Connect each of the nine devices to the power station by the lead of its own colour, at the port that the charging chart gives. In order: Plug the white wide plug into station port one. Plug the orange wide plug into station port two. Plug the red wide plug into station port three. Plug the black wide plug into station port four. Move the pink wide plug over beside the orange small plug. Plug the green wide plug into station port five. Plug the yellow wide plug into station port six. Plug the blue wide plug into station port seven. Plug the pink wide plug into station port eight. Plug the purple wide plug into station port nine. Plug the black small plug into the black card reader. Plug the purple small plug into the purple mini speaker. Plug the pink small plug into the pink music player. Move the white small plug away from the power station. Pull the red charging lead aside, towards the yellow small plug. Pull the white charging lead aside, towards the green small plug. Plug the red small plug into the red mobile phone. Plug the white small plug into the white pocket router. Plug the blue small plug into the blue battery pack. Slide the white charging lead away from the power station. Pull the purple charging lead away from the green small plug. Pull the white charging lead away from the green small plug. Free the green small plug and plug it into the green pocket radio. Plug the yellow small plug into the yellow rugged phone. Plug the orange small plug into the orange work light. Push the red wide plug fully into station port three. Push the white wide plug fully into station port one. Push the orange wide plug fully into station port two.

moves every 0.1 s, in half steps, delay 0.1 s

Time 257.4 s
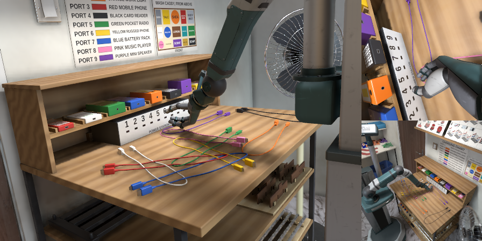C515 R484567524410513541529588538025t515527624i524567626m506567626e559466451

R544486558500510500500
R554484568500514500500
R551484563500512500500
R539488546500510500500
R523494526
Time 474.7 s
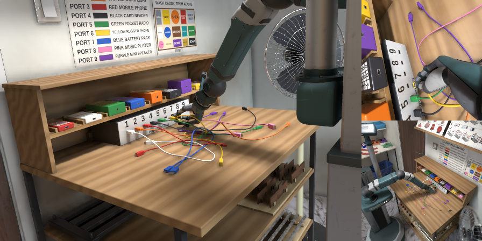C515 R489572540412519543538584540000t517540624i523552624m506556625e562477455

R489498514507500506500
R497498505503500503500
R500498500
hold
hold
R498500501
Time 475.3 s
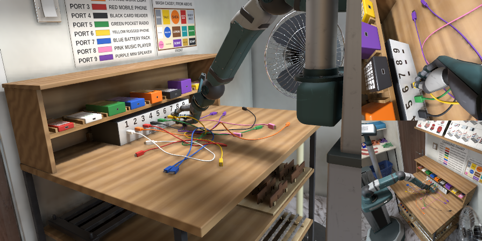C515 R487572542412515544535584542000t517540624i523552624m506556625e562480455

R495502503
R495504503
R495504503
R495500503
R495498503
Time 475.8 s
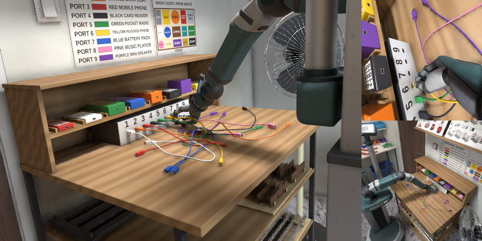C515 R486573543411515544535584542000t517540624i523552624m505556625e561481455

hold
Rt499511496m500492497
Rt499513495i499495498
Rt499514494i499494498m500491496
R498500501t500518492i498492497m500489495
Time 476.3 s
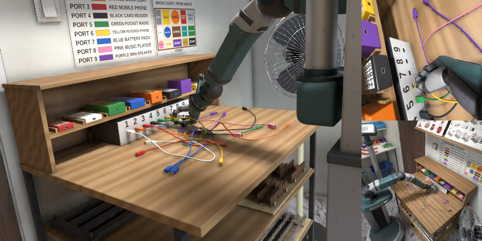C515 R486573543411515544535584542000t517540624i523552624m506556625e561481455

R496502501497504505500t500520491i498491496m500488494
R494502499494506509500t500521491
R491500502500498500500m499487494
R490498506509490490500
R488498507506492493500
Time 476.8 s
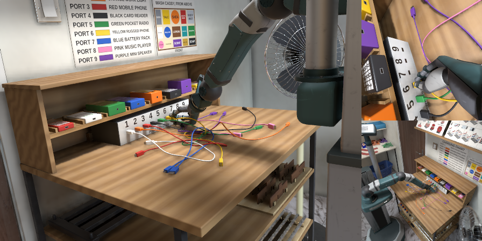C515 R485573543411515543535583543000t517541623i524550624m506556625e561482455

R486498507500500500500
R484498507497502503500
R482496506
R486496509
R492498508
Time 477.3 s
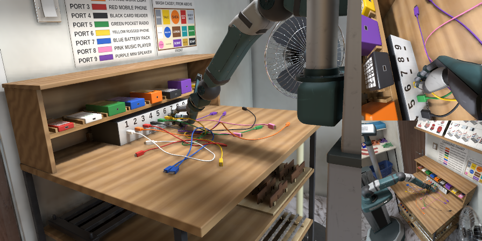C515 R484573544411516543535584542000t517541623i524551624m505556625e561484455

hold
R491498504
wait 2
R498500500t500518492i497493497m500488494
R505500495t499517492i497494497m500489494
R505500495t499516493i498494497
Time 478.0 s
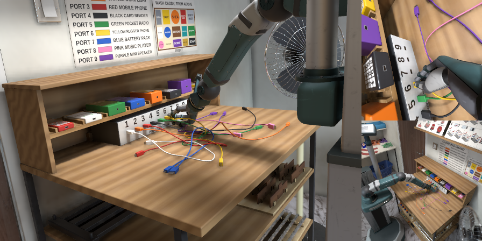C515 R484573544411515543535584542000t517541623i523551624m505556625e561483455

R505500495500500500500t499515493
Rt499515494m500489494
R503500497t499514494
hold
hold
R498500500i498494498m500489495
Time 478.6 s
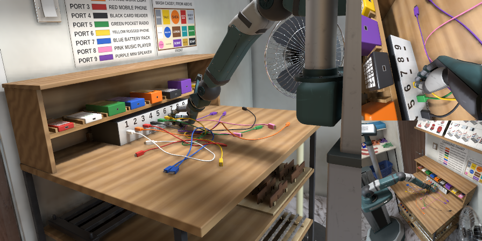C515 R484573544411515543535584542000t517541623i524551624m505556625e561483455

R495500503t499511496i499496498m500492496
R498498501t500504499i500499500m500497499
R500500500t500499500i500501500m500501500
R500500498t500497500i500503500m500503500
Rt500495500i500505500m500505500
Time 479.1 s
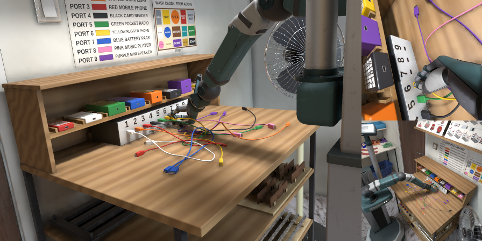C515 R484573544411515543535584542001t518539624i524553624m505558626e561483455

Rt498491500i501511500m500508499
Rt498492501i500512501m501508500
Ri500508501m501507500
R502502500i499503501m502506501
R509500498
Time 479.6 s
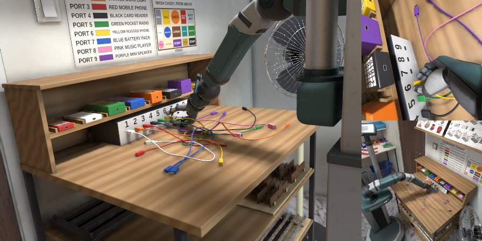C515 R484573544411515543535584542020t516530624i524565625m506565625e561483455

R518500494500502500500
R529496490m500502500
R540490489500504500500
R545478490500504500500m499500500
R547470491500506500500m500498500
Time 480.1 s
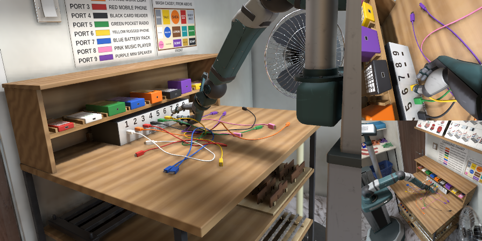C515 R492570542412516546536584541022t516529625i523565625m507568625e563476455

R538468495m500497500
R528476496500504500500m500497500
R513488499
R504496501
hold
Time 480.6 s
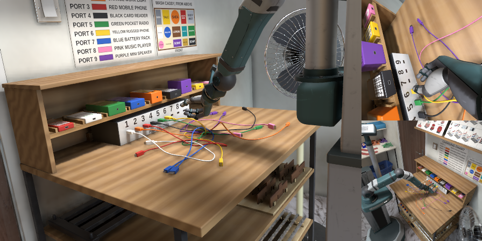C515 R498565541413515548537584540020t516529625i523565625m507564625e566469455

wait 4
R508484492508492492500t500497500i500503500m500503500
R513470487514484483500
R516460483515480479500
R514462483515480479500
R514462483515480479500
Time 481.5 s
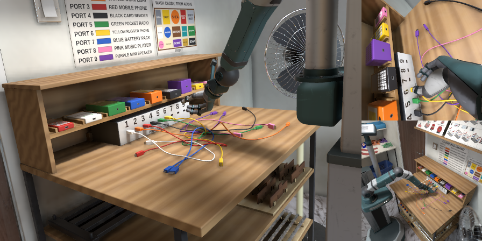C515 R501560538411522540541575552025t515527625i523567625m507567625e569461453

R514464483515480479500
R514462483515480479500
R512464484515482479500
R506476491509488486500
R503492497
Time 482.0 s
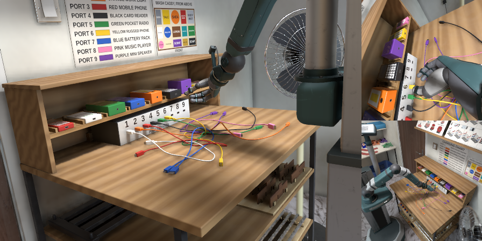C515 R504551534410534528544559568026t515526625i523567625m507567625e573452449

hold
hold
B499500500
B490500500
B476500500
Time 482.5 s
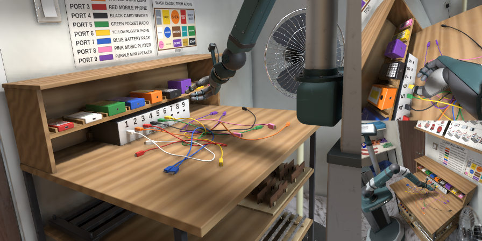C515 R504551533410535528544558569026t515526625i523567625m507567625e573452449

B462500500
B458500500
B465500499
B480500499
hold
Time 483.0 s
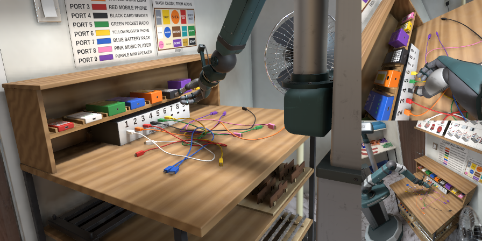C515 R493550519410535528544558569026t515526625i523568625m507567625e562452435

hold
hold
hold
hold
hold
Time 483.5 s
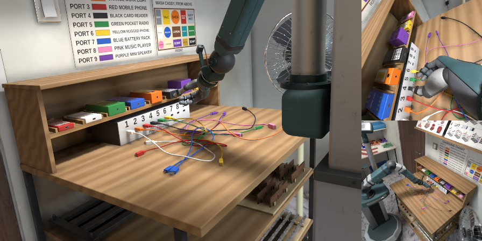C515 R493551519410535528544558569026t515526625i523568625m507567625e562452435

R497502485504490493500
R493504468510480482500
R488504446519468472500
R485506433523458464500
R482508426525454463500
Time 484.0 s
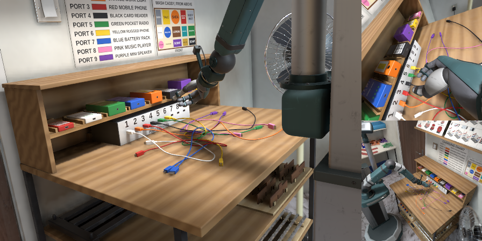C515 R492552511413546517539545581026t515526625i523568625m507567625e561449432

R483508424525452463500
R483508424525452463500
R483508422527450463500
R483508422527450463500
R485510423527450465500
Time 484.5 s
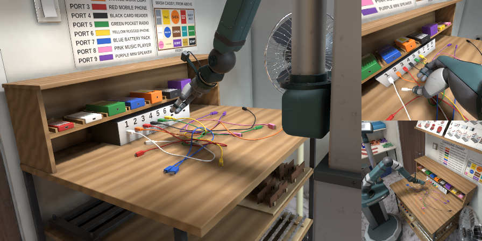C515 R489555491431572496509514599026t515526625i523568625m507567625e559443425

R485510423527450465500
R485510423526448467500
R487508423528448468500
R489510424528448469500
R489510424528448469500
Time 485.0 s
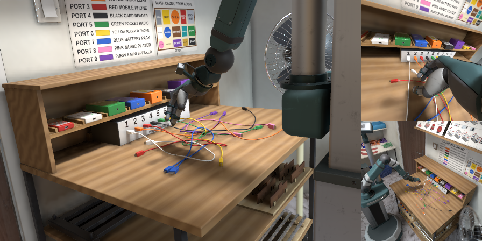C515 R488559471459591492464493593026t515526625i523568625m507567625e557439418

R491510424527448471500
R493512424529448472500
R493512422529446474500
R495512425529446474500
R497512425529446474500
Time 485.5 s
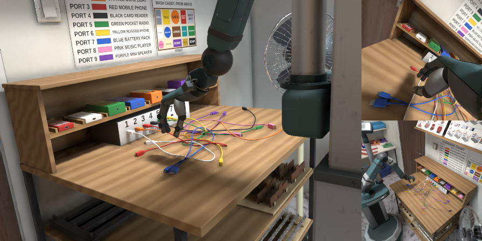C515 R487562453485599504423486563026t515526625i523568625m507567625e554437410

R499512426530446476500
R498512428529448480500
R500510440524456483500
R500506457517468488500
R500504475508484494500
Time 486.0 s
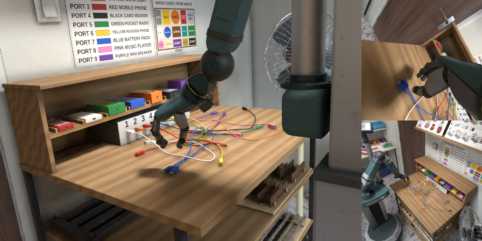C515 R488565437497597526402492520026t515526625i523568625m507567625e551436403

hold
hold
R500500498500500500500
hold
hold
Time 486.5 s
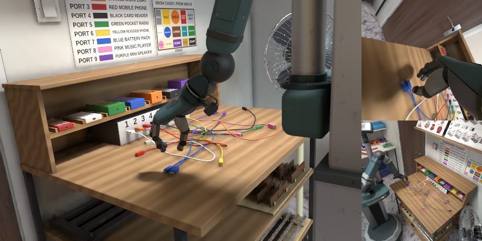C515 R488565435498596528401493516026t515526625i523568625m507567625e551436403

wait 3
Rt500506500i500495500m500495500
hold
Ri500495500m500495500
Rt500504499m500498499
Rt500508498i500496499m499496499
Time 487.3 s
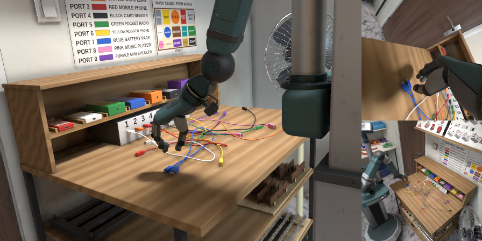C515 R488565435498596528401493516015t516532625i523563625m507562625e551436403

Rt499500500i500499500m500499500
hold
Rt500496501
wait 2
R500506502497504503500
R499516506494510507500
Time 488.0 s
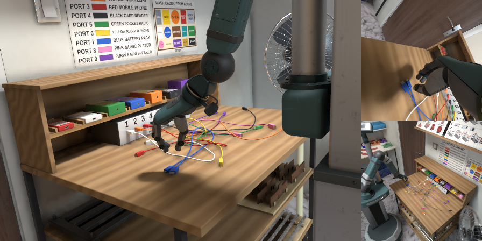C515 R488566435497596527402493517013t515533624i523561625m507561625e551436403

R498528510491516512500
R497536514490520516500
R497540514488520516500
R497538512488518516500
R498532508493514511500
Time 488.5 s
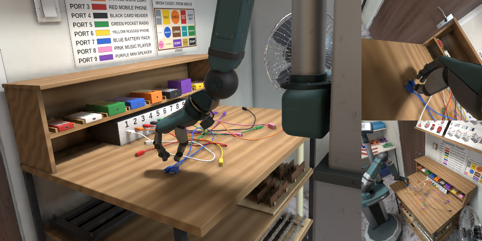C515 R487575438489598519407483534014t515532624i523561625m507561625e545444408

R501524504496508507500
R500516502
R500510502
R502506499
R507508497
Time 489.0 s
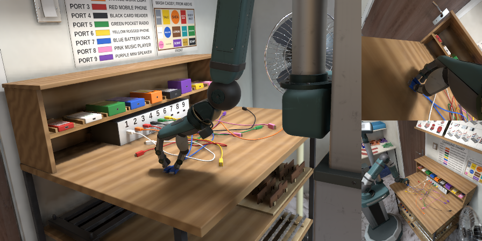C515 R487578438487598518409481537013t515533624i523561625m507561625e543447410

R509508496
R511508496
R514508495499500498500t500496501
R514510495499500496500
R509508496497500495500t500495501
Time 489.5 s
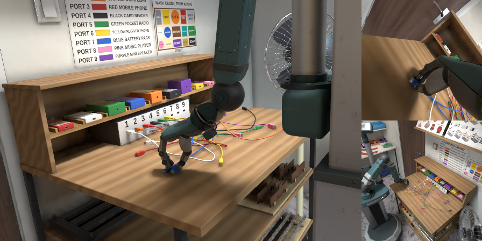C515 R489579437488598517409482537013t515533624i523561625m507561625e543447410

R507510497497500493500t500498500i500495500m500495500
R504508499498498491500i501501500
R504506499496498489500t500503499m500501500
R504502499494498488500t501508498i500499499m500501499
R502502499494498488500t501512497i499497499m499499498
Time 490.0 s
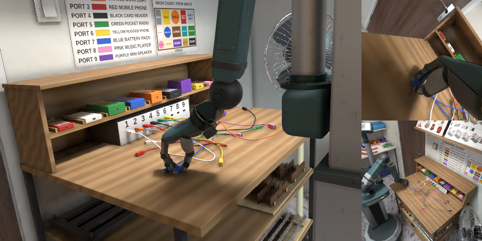C515 R490580437494599514408489537014t515531624i524561625m507560625e544446410

R502502500494498488500i499495499m499496499
R502502500496498489500t500508498m499495498
R502502499497498493500
Rm500495498
hold
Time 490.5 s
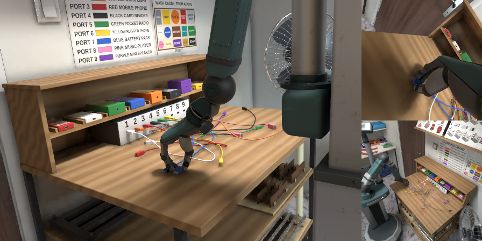C515 R491580437501599512407497536013t515533624i524561626m506561625e544445409

hold
R511502496
R518502492t501506499i499496499m500496499
R516502492t500502500i500499500m500499500
Rt500499500i500501500m500501500
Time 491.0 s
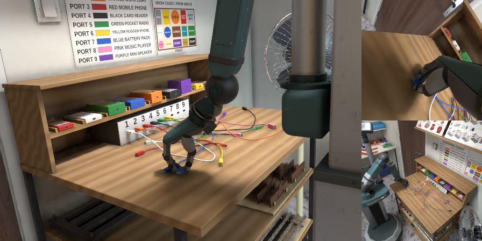C515 R493580436501599512407497536013t515533624i524561626m506561625e545445409

Rt500497500i500503500m500503500
Rt500495500i500505500m500505500
hold
Rm500503500
hold
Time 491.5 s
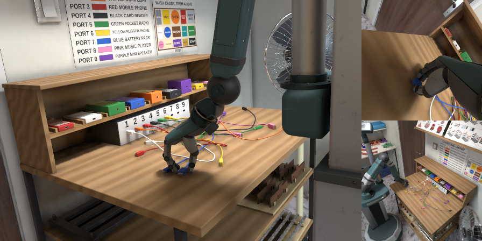C515 R493580435501599512407497536024t515528624i524566626m506567626e545445409

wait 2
R500500500498502500500
R500502500494506501500
R498504500491510502500
R500504500493508503500
R500504500i500501500
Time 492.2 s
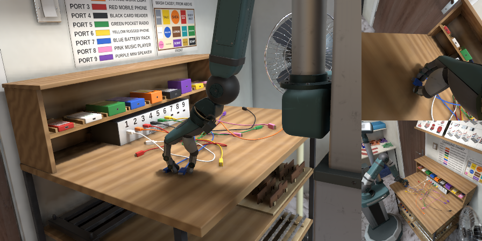C515 R493581435501600507409498541023t514528624i524566626m506567626e545445409

hold
Rt501501500i500499500m500499500
Rt502505499i500497499m500497499
R500504500500500500500t502509498i500495499m500495498
Rt502510498
R500504500
Ri499498499
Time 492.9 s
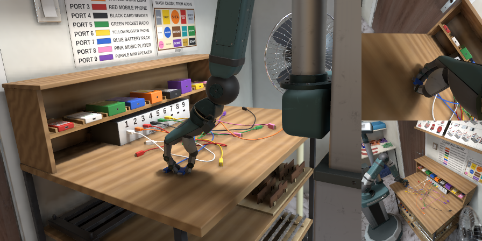C515 R493581435501600507409498541014t515533623i524562625m507563624e545445409

Rm500497499
Ri499497499
hold
Ri500497500
hold
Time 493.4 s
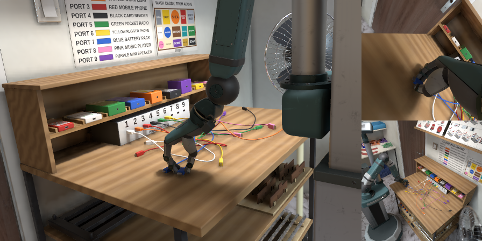C515 R493581435501600507409498541014t515534623i523562624m507563624e545445409

hold
R502492500
R498478501
R483466510
R468464521
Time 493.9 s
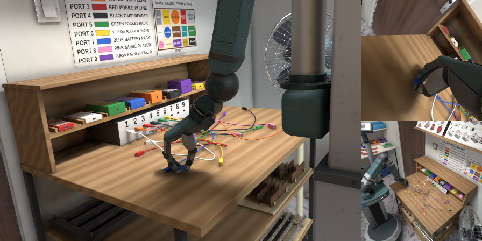C515 R492577436501600507409498541014t515534623i524562625m507563624e546443408

R449480535
R435498542498502500500
R432518546
R437528543498504501500
R453528534494514507500
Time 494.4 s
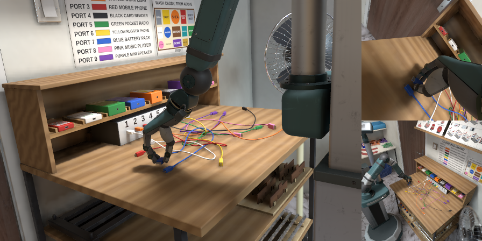C515 R478577445502600506410499543014t515534623i524562625m507563624e544447410

R470522524487524513500t500505499i500497499
R489510514481536520500
R501502506478544526500
R505500503476544531500
R506502501479544536500
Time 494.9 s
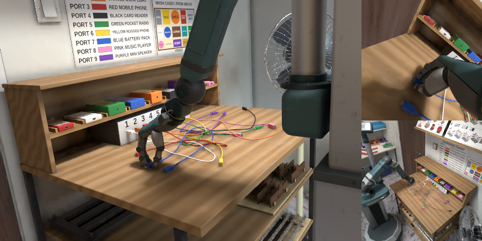C515 R472580449482598491429494570013t515534623i524561625m507563624e541454414

R504502499480540543500
R504504499483538547500
R502504499484532550500
R503506497486528552500
R499506496489524557500t500505499m499497500
